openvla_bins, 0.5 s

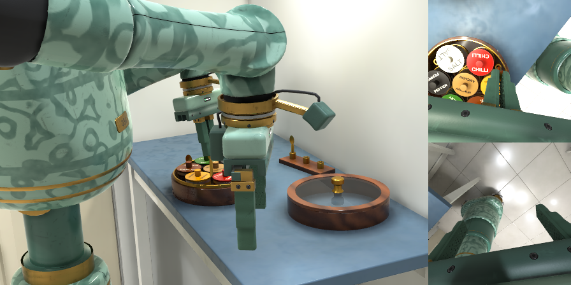R 46 91 813, 5 96 29, -16 30 -94, 110. L -10 14 1421, 19 97 16, -73 25 -63, 4. Base. Camera 550, -5 -96 -29

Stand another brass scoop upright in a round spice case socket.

128 128 128 128 128 128 255 126 155 140 128 128 128 0 128 128 128
